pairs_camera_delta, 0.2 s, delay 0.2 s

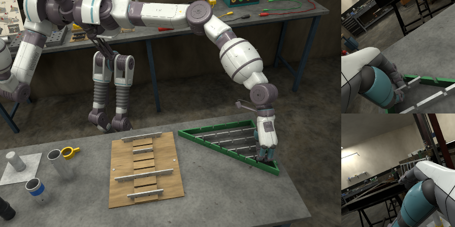R -712 -204 900, 65 72 -25, -58 26 -77, 119, tips 21 -14 152, 30 130 154, 6 130 155. L 368 169 1045, 7 76 65, -11 -64 76, 2, tips 21 -46 153, 33 -69 154, 9 -68 154. Base. Camera 890, -8 -73 -68

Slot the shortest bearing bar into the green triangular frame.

R: position x=+0 y=+0 z=+0 thumb thumb_x=+0 thumb_y=+0 thumb_z=+0 | L: position x=+0 y=+1 z=+1 grip=+7 thumb thumb_x=+0 thumb_y=+3 thumb_z=+0 index index_x=+0 index_y=-4 index_z=+0 middle middle_x=+0 middle_y=-4 middle_z=+0 | base forward=+0 left=+0 turn_left=+0.0
